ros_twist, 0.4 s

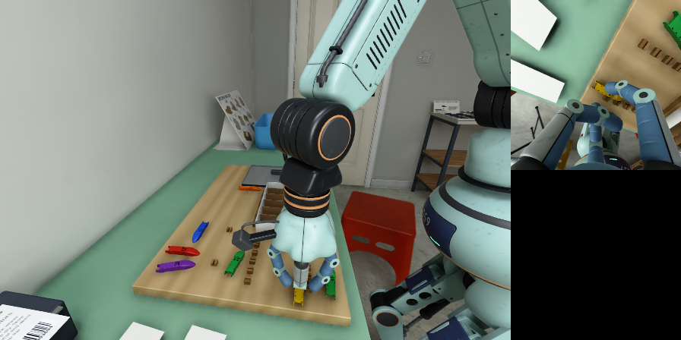R 377 305 862, 0 0 -100, 0 -100 0, 35, tips 0 27 106, 21 12 146, -21 12 147. Base. Camera 378 592 1181, 21 -90 -39, -97 -22 -2

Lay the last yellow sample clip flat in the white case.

twist: {linear: {x: 0.001, y: 0.002, z: -0.007}, angular: {x: 0.00, y: 0.00, z: -0.01}}
gripper: {position: 0.035}
thumb: {thumb_x: 0.000, thumb_y: 0.000, thumb_z: 0.000}
index: {index_x: 0.000, index_y: 0.000, index_z: 0.000}
middle: {middle_x: 0.000, middle_y: 0.000, middle_z: 0.000}
cmd_vel: {linear: {x: 0.000, y: 0.000}, angular: {z: 0.000}}
